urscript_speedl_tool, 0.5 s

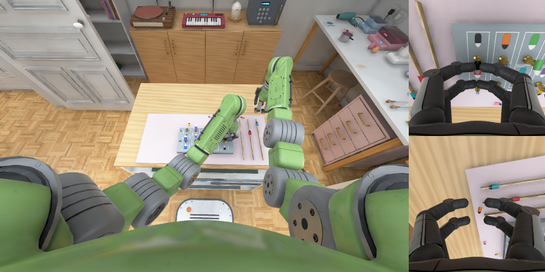R 300 636 529, -3 100 0, -15 0 -99, 25, tips 19 -21 131, 18 20 130, -18 20 130, -18 -20 130. L 110 681 372, 0 100 1, -100 0 4, 5, tips 18 11 129, 18 -10 129, -18 -7 131, -18 6 131. Base. Camera 739, 0 88 48, 100 0 0

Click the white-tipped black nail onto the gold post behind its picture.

speedl(in_tool([0.000, 0.000, 0.000, 0.00, 0.00, 0.00]), a=5) # right
rq_move(204) # right
set_thumb([0.000, 0.000, 0.000]) # right
set_index([0.000, 0.000, 0.000]) # right
set_middle([0.000, 0.000, 0.000]) # right
set_ring([0.000, 0.000, 0.000]) # right
speedl(in_tool([0.001, 0.000, 0.000, 0.00, 0.00, 0.00]), a=5) # left
rq_move(215) # left
set_thumb([0.000, 0.012, 0.002]) # left
set_index([0.000, -0.018, 0.003]) # left
set_middle([0.000, -0.020, 0.000]) # left
set_ring([0.000, 0.023, 0.000]) # left
set_base([0.000, 0.000, 0.000])
